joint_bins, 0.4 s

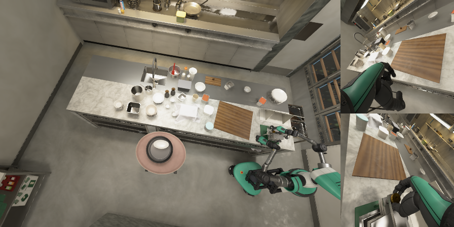R joints 90 21 -80 82 68 -68 33, 564 34 231, 0 0 -100, 87 50 0, 20, tips 11 29 124, 24 63 124, 6 65 125, -10 43 56, -22 42 51. L joints 118 76 -94 112 73 -89 56, 465 358 330, 0 1 -100, -92 -39 0, 26, tips 16 -18 106, 17 -76 107, 6 -43 74, -10 -40 66, -21 -39 59. Torso joints 377. Base. Camera 292 1489 1925, 36 -9 -93, -13 -99 5

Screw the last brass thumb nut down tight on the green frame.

128 128 128 128 128 128 128 60 116 98 141 131 142 133 128 143 134 128 128 128 128 128 128 128 128 128 128 128 128 128 70 128 128 128 128 128 128 128 128 128 128 128 128 128 128 128 128 128 128 128
